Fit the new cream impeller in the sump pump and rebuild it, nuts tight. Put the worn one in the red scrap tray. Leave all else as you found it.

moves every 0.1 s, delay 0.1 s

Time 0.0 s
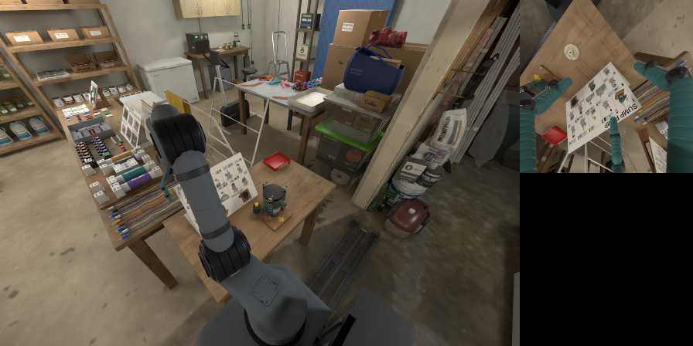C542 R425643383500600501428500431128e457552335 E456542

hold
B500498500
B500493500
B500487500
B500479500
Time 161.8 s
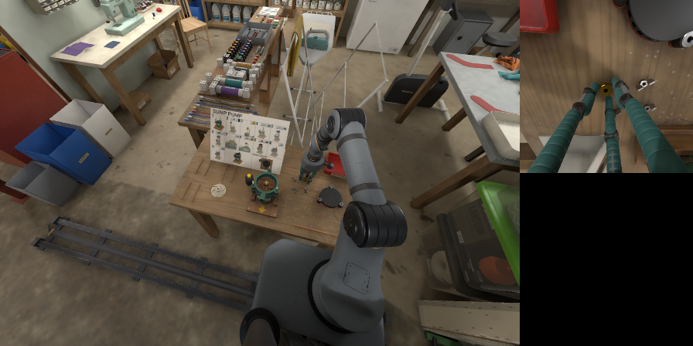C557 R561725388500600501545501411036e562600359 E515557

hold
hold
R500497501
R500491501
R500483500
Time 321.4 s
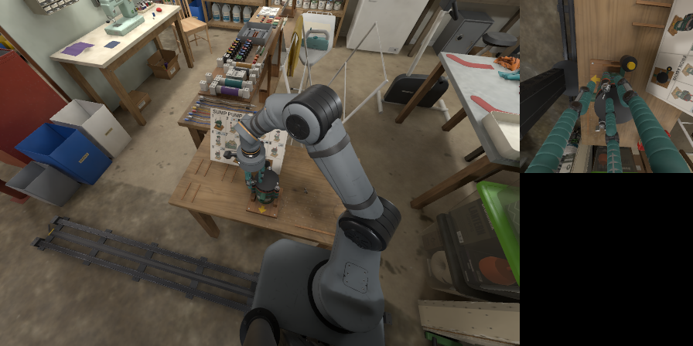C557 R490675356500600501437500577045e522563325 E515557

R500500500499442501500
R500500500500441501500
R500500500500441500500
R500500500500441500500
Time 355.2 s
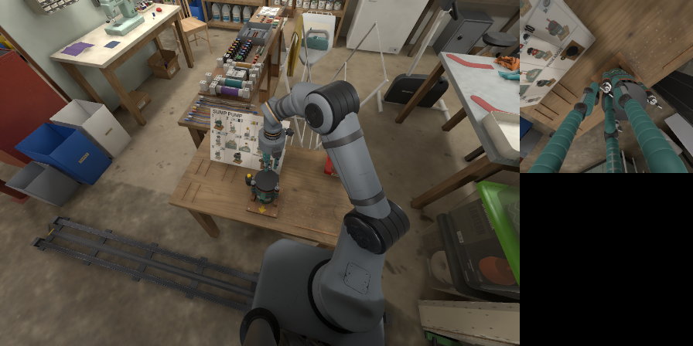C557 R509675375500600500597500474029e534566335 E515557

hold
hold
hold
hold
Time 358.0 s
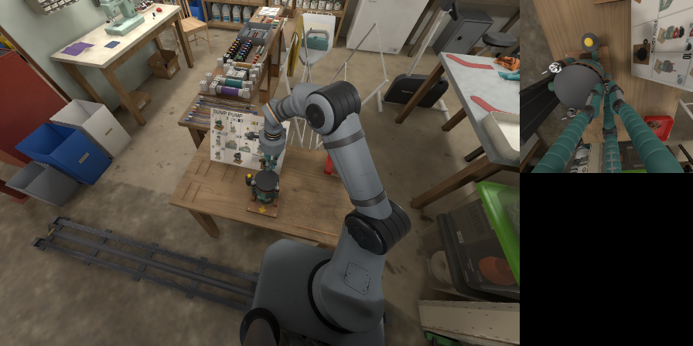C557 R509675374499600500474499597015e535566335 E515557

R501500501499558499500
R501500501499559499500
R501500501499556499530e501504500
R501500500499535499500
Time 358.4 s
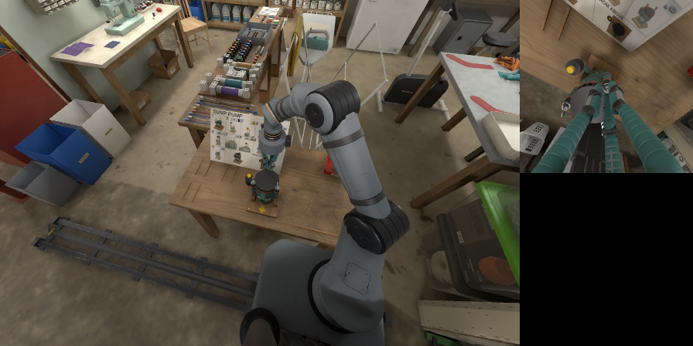C557 R508675375499600501557500582015e535566335 E515557

R502500500499513499500
hold
hold
hold
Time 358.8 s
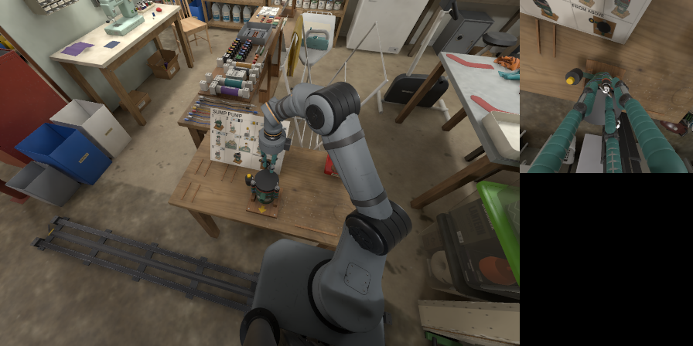C557 R509675375500600500573500569039e535567334 E515557

hold
hold
R500500500500496500500
R500500500500476500500
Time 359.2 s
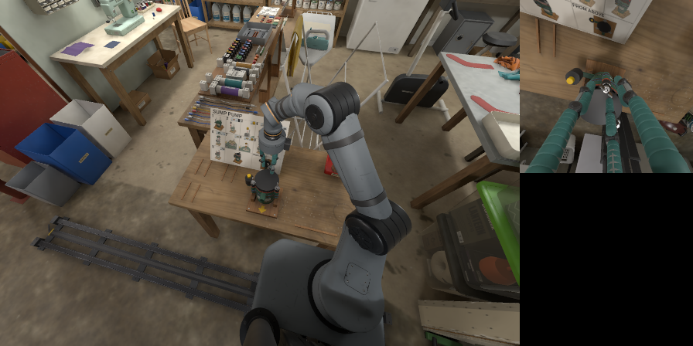C557 R509675375500600500572500569045e535567335 E515557

R500500500500454500500
R500500500500443500500
R500500501500441501500
R500500501500442501500
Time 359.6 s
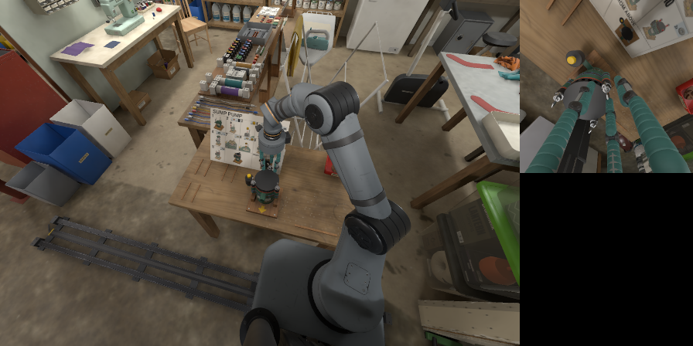C557 R509675375500600500514500599045e535567335 E515557

R501500500500441500500
R500500499500442500500
R500500500499442500500
R500500500499441500500
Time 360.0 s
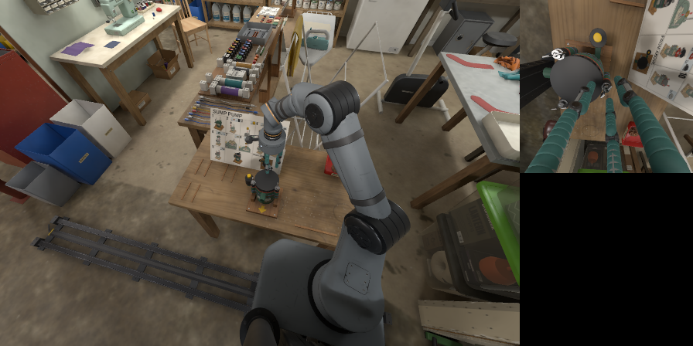C557 R509675375500600500433500574045e535566335 E515557

R500500500500441500500
R500500500500442501500
R500500500499442501500
R500500500499442500500
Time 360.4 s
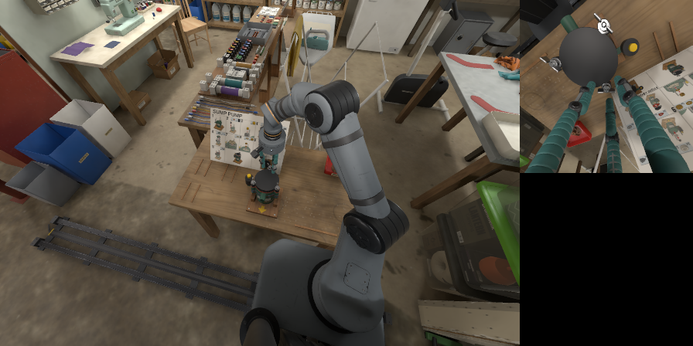C557 R509675375500600500400500496045e534566335 E515557

R500500500500441500500
R500500500500442500500
R500500500500442500500e502503498
R500500500500442500500
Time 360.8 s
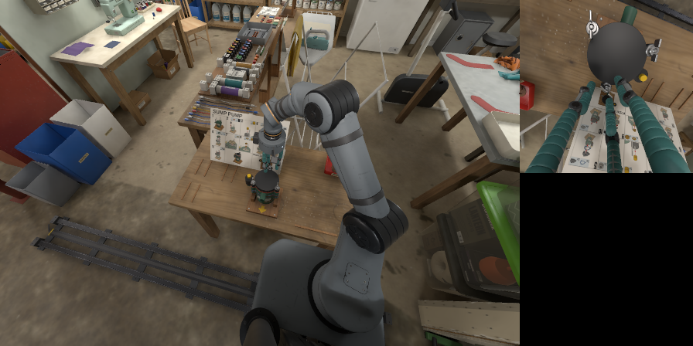C557 R509675375500600500438500421045e534566335 E515557

R501500500499441501500
R500500500499441501500
R499500501500441500500
R500500500500441500500
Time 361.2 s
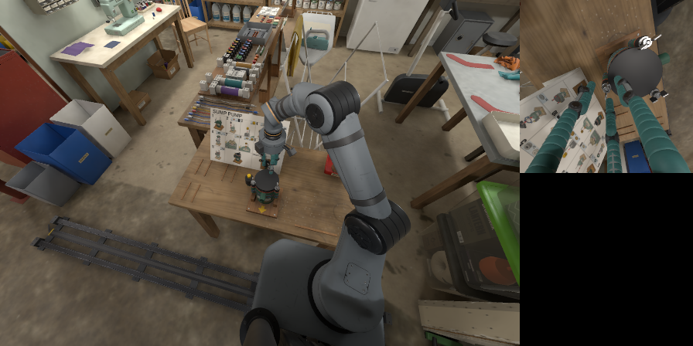C557 R509675375500600500521500402045e535566335 E515557

R500500500500441500500
R501500500500441500500
R501500501500446500460
R500500501500466500460
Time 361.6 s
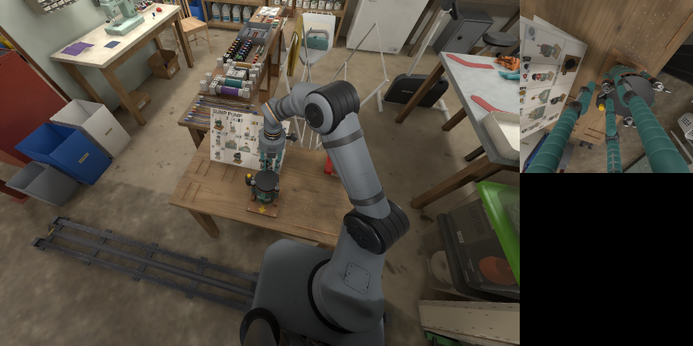C557 R509675375500600500588500453045e535566335 E515557

R500500500500488500460
R500500500500498500463
hold
hold
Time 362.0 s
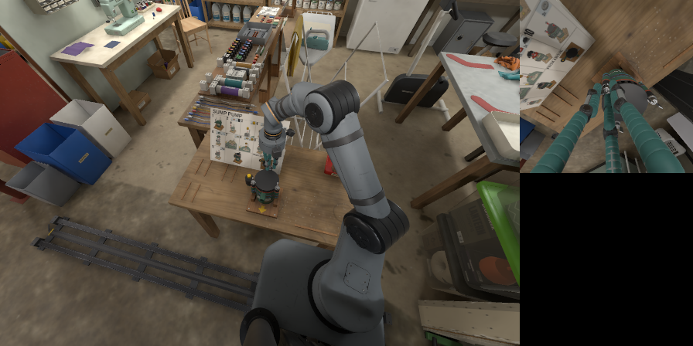C557 R509675375500600500596500472017e535566335 E515557

hold
hold
hold
hold
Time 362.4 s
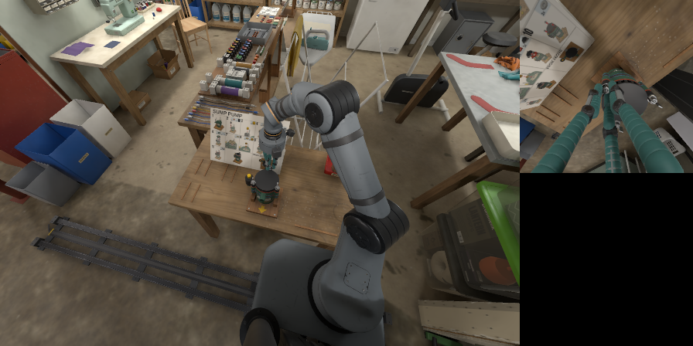C557 R509675375500600500596500472016e535566335 E515557

hold
hold
R500500501501524499500
R500500501501549499500
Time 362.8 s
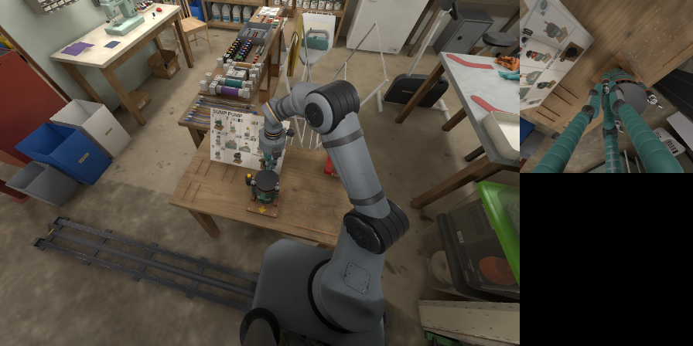C557 R509675375500600500595500468015e535566335 E515557

R500500500500559499500
R500500501500558499500e502502498
R500500501500560499500
R500500501500560499500
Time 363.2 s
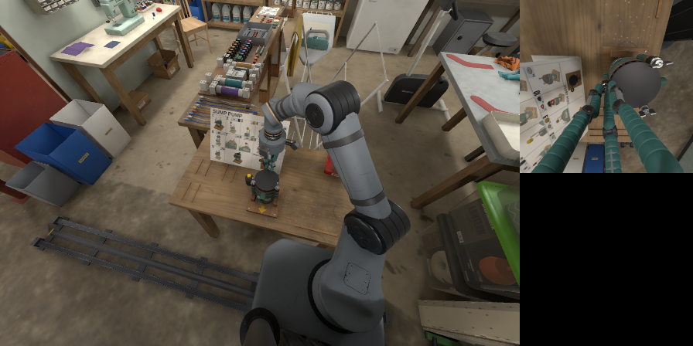C557 R509675375500600500539500408015e535566335 E515557

R500500501500560499500
R500500501500559499500
R501500501500559499500
R501500501500559499500
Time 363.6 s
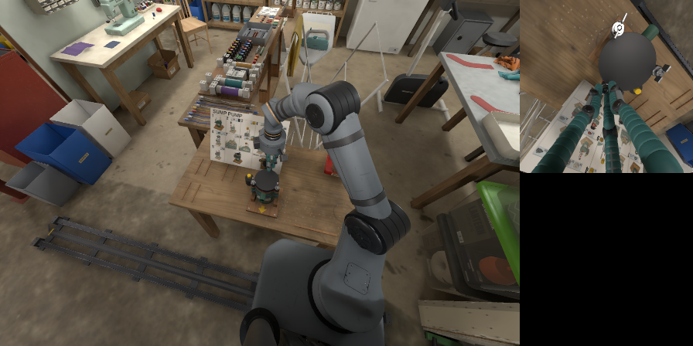C557 R509675375499600500454499411015e535566335 E515557

R501500501500560499500
R501500501500560499500
R501500501500559499500
R501500501499559499500
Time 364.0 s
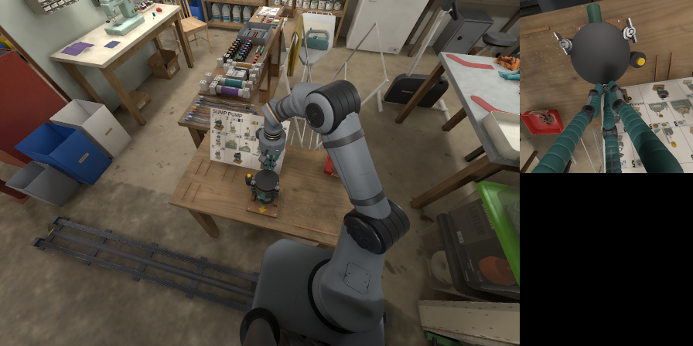C557 R509675375499600501403499478015e535566335 E515557

R501500501499560499500e500503501
R501500501499560499500
R501500500500559500500
R501500500500560500500
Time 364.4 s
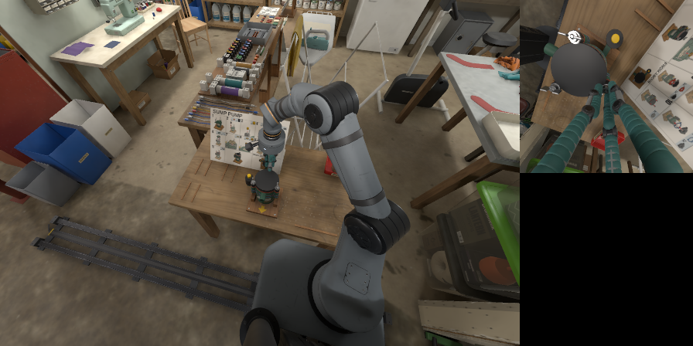C557 R508675375500600500421500561015e534567335 E515557

R501500500500559500500
R501500500500558500500
R501500500500559500500
R501500500500559500500e502503500
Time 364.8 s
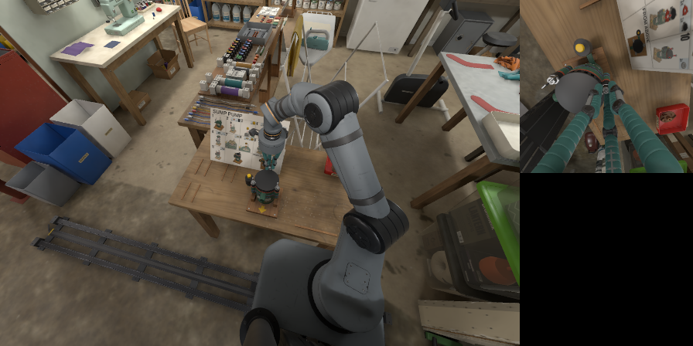C557 R509675375500600500496500600015e534566335 E515557

R501500500500559499500
R500500500500555499530
R500500500500534500500
R500500500500513500500
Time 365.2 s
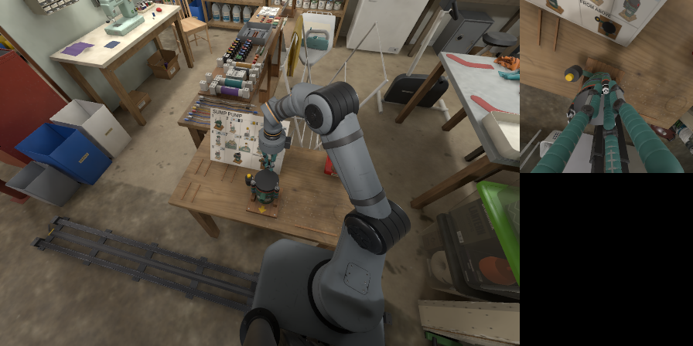C557 R509675375500600500570500572019e535567335 E515557

hold
hold
hold
R500500500500496500500
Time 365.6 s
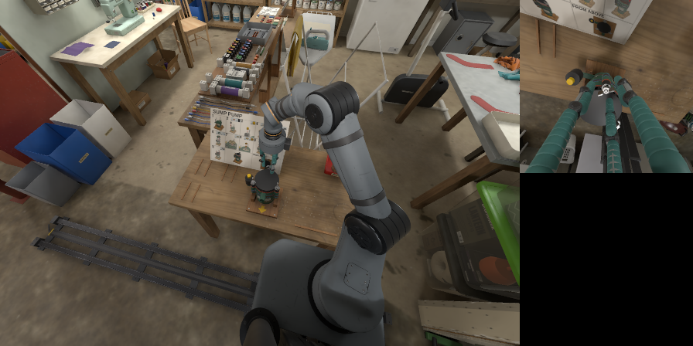C557 R509675375500600500573500569045e535567335 E515557

R500500499500476500500
R500500499500454500500
R500500499500443500500
R500500500500441500500
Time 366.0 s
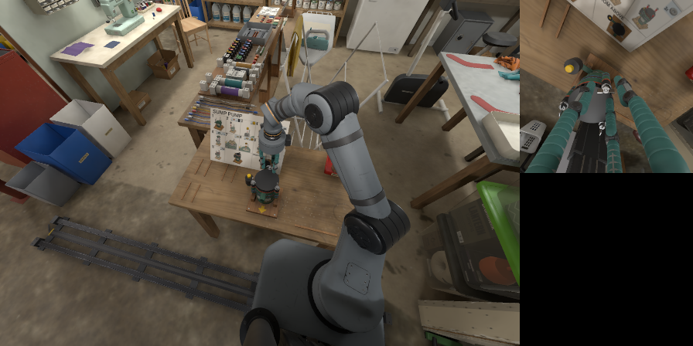C557 R509675375500600500535500594045e534567335 E515557

R500500500500441501500
R500500500500442501500
R500500500500442500500
R500500500500441500500
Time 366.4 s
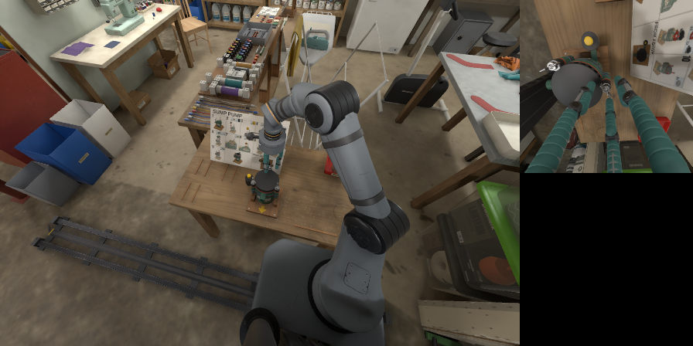C557 R509675375500600500451500587045e534566335 E515557

R500500500499441500500
R500499500499442500500
R500500500500442500500
R500500500500442501500e503503499
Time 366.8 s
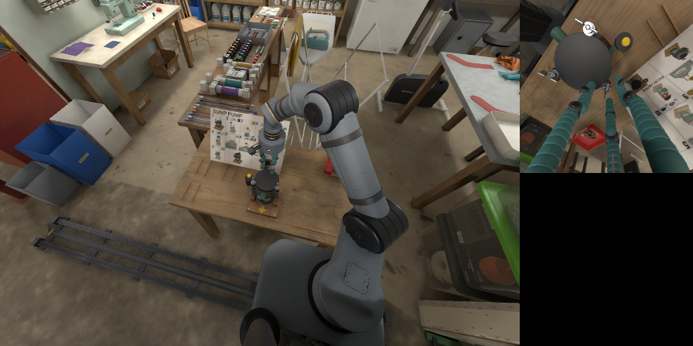C557 R509675375500600500402500519045e534566335 E515557

R500500500499441501500
R501500500499441500500
R500500500500441500500
R499500500500441500500
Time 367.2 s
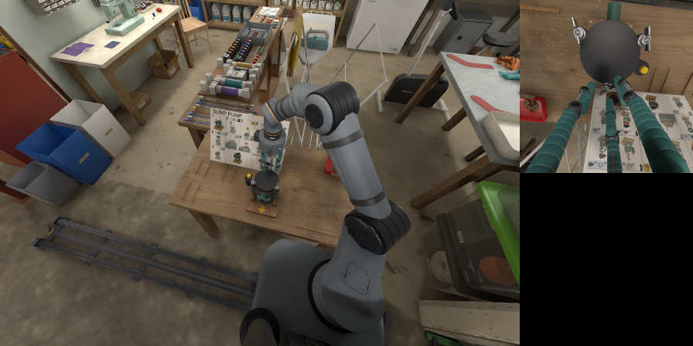C557 R509675375500600500423500436045e534567335 E515557

R500500500500442500500
R501500500500441500500
R500500500499442500500
R500500500499442500500
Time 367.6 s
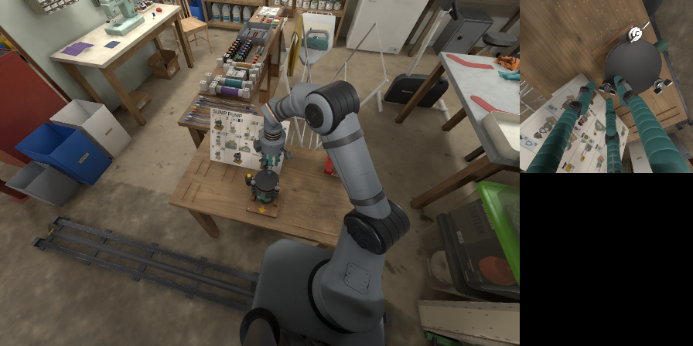C557 R509675375500600500499500400045e534566335 E515557

R499500500500441501500
R500500500500441501500
R501500499500441500500
R500500499500445500460
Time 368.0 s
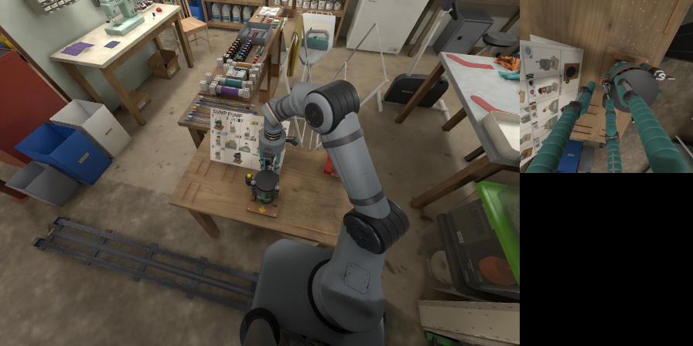C557 R509675375500600500576500435045e534566335 E515557

R499500499500465500460
R500500500500488500460
R501500500500499500460
hold
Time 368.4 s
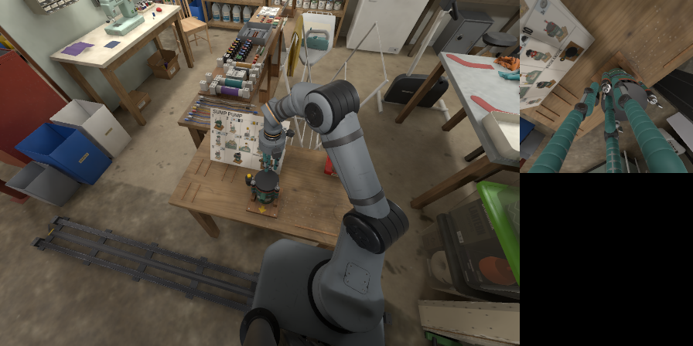C557 R509675374500600500596500472028e534566335 E515557

hold
R500500501500500500500
hold
hold
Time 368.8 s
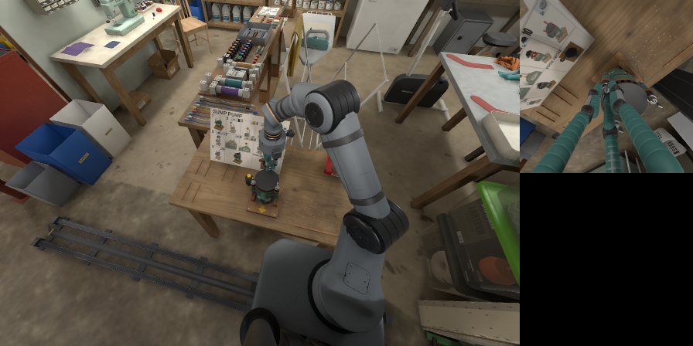C557 R509675374500600500596500471016e534566335 E515557

hold
hold
hold
R500500500500524500500e502504499
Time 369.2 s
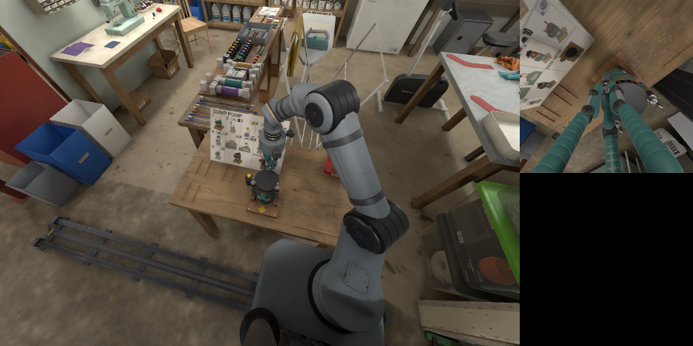C557 R509675375500600500596500471015e534566335 E515557

R499500500500548500500
R499499501499558500500
R500499501499558500500
R500499501499559500500
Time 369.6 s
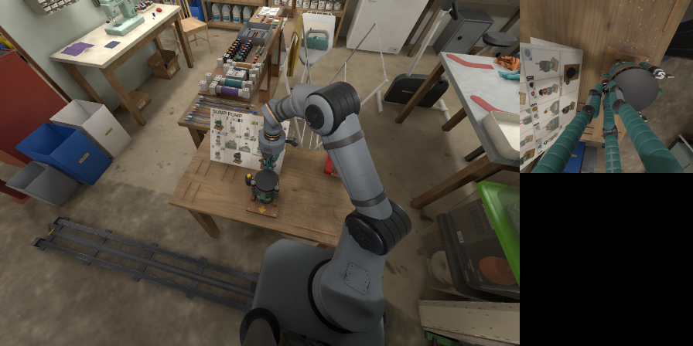C557 R509675374500600500557501418015e535567335 E515557

R500499501500558500500
R500499501500559499500
R500499502499559500500
R500499502500559500500
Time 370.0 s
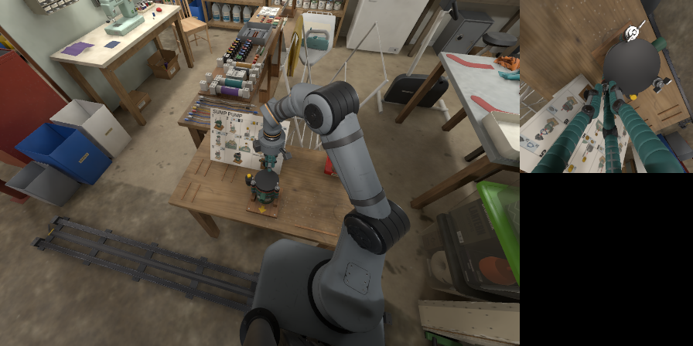C557 R509675374500600500475500403015e534566335 E515557

R501499502500559500500
R501499502500558500500
R501498502500559500500e504503499
R501498501500558500500
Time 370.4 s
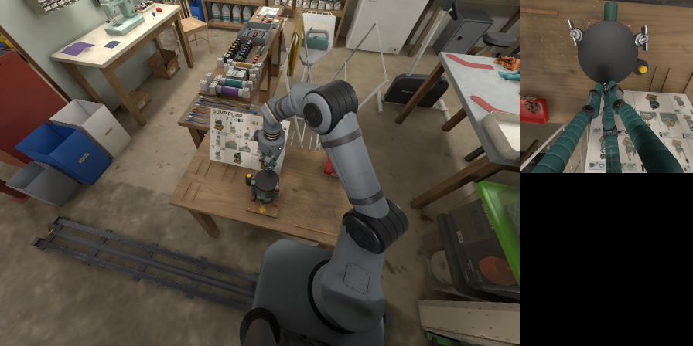C557 R509675375500600500410500457015e534566335 E515557

R501498501501559500500
R502498501501559500500
R502498501501558499500
R502498501501558499500
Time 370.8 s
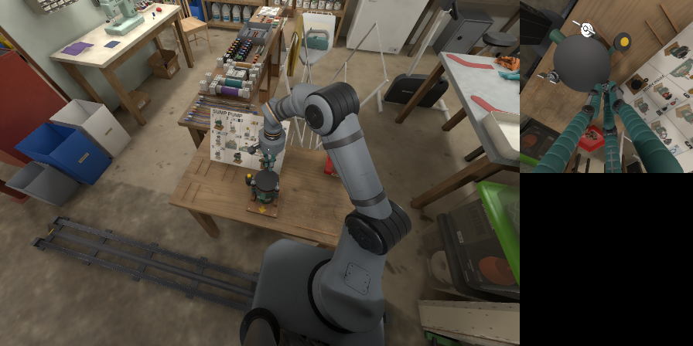C557 R509675375499600499409500541015e535567335 E515557

R502498500501558499500
R502498500500559499500
R501498500500558498500
R501497500500559498500
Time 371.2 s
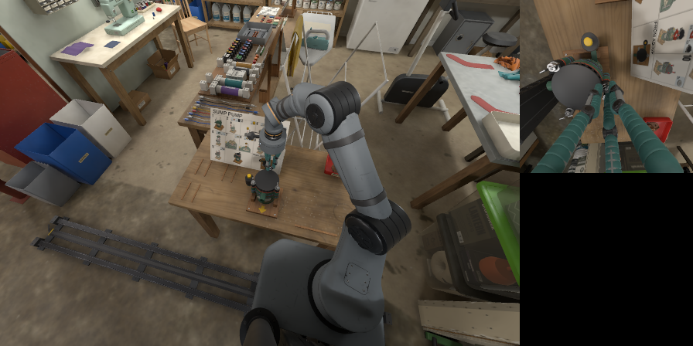C557 R509675375499600500472500596015e535567335 E515557

R501497500500559498500
R501497499500558499500
R501497499500555499500
R501497500500535499500
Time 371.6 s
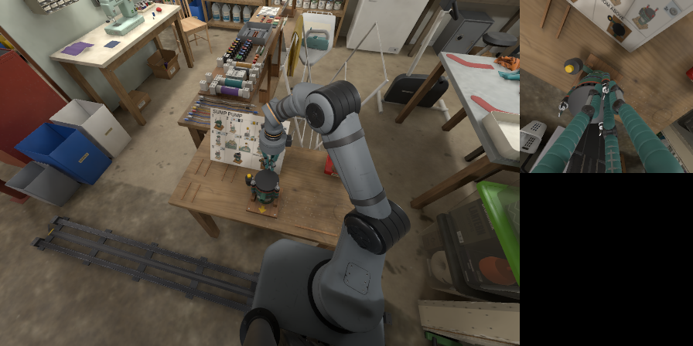C557 R509675375499600500554500584015e535566335 E515557

R501497500500515499500
hold
hold
R500497500500501499529
